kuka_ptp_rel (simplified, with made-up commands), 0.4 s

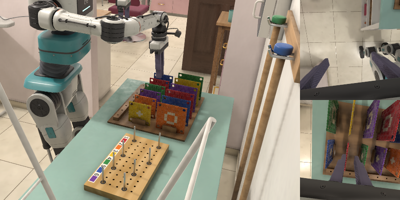R joints 89 15 -92 83 84 -87 78, 510 -38 140, 9 -2 -100, -17 -98 1, 25. L joints 94 98 -76 144 104 -101 47, 241 350 222, 0 0 -100, 0 -100 0, 128. Torso joints 393. Base. Camera 668 -1453 775, -12 87 -48, 98 17 6

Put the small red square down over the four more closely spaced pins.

R: PTP_REL {A1 -0.26, A2 -1.58, A3 0.16, A4 -1.50, A5 0.08, A6 0.10, A7 0.08}
L: PTP_REL {A1 -0.09, A2 0.12, A3 -0.12, A4 -0.05, A5 -0.15, A6 0.13, A7 -0.19}
